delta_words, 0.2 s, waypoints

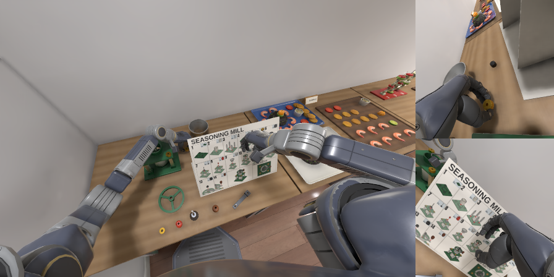R 162 460 286, 1 100 0, -41 0 91, 32, tips 15 23 124, 24 70 125, 6 70 125, -10 40 66, -21 39 60. L -120 654 442, 0 100 0, -79 0 -62, 18, tips 15 -28 125, 23 -61 125, 7 -60 125, -10 -41 59, -21 -41 54. Base. Camera 691, 0 79 62, 100 0 0

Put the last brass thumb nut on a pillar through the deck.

R right 0 close 1t500500500i500499500m500500500r500500500l500500500 L left 3 up 40 near 3 ccw 7 close 15t502484496i499507498m499509497r500499497l500500498 B500500500
